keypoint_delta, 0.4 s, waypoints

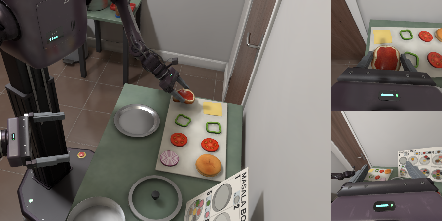R -201 640 544, 95 7 29, 28 19 -94, 110. L 168 973 1119, 76 61 -20, -26 0 -97, 80. Base. Camera 1053, 6 70 72, 100 -9 0

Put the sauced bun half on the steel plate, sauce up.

R500500500500500500500500500 L434497468485504492499504477
